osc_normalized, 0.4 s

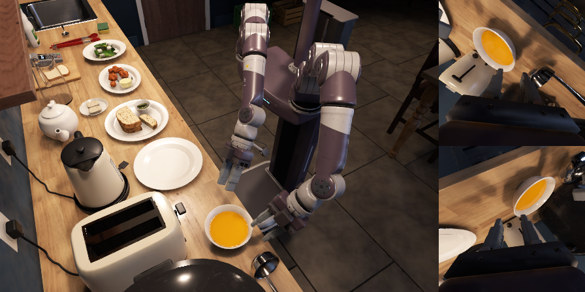R 476 329 1021, 58 36 -73, -6 92 40, 38. L 468 511 1029, 57 -22 -79, -23 89 -41, 38. Camera 748 788 1762, -33 -60 -73, -88 48 0

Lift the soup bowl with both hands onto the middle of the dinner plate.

[0.018, 0.052, 0.004, 0.016, -0.022, 0.005, 0.19, 0.003, -0.005, 0.005, 0.000, 0.000, 0.000, 0.19]
